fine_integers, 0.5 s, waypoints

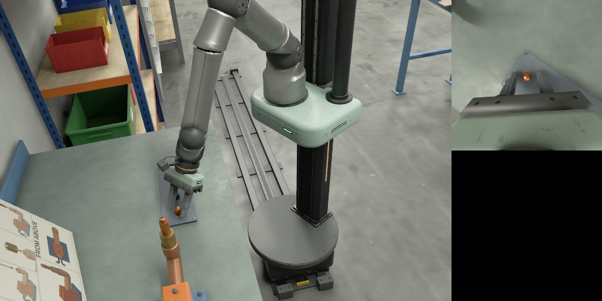R 579 105 877, 48 10 -87, 19 -98 0, 42. Base. Camera 909 881 1731, -44 -65 -62, -78 62 -10
57904,10469,87733,-29776,-2866,-7712,4205,0,0,0

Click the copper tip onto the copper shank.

57903,10478,87746,-29814,-2923,-7589,205,-15,-25,-5
